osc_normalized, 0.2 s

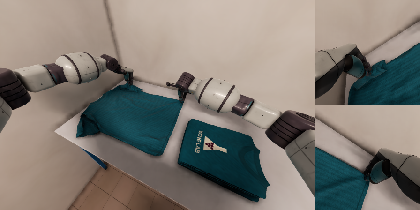R 874 -77 35, -1 -1 -100, 96 -28 0, 0, tips 19 47 154, 29 64 155, 6 64 154. L 960 352 97, 8 -3 -100, -96 28 -9, 0, tips 18 -48 154, 30 -60 154, 6 -63 154. Base. Head 9 43. Camera 229 12 560, 72 11 -68, 15 -99 0

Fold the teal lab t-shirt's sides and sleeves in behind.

[0.000, 0.000, 0.000, 0.000, 0.000, 0.000, 1.00, 0.000, 0.000, 0.000, 0.000, 0.000, 0.000, 0.000, 0.000, 0.000, 0.037, 0.008, 0.002, 0.004, -0.020, 0.034, 1.00, 0.000, 0.000, 0.000, 0.000, 0.000, 0.000, 0.000, 0.000, 0.000, 0.000, 0.000, 0.000, 0.000, 0.000]
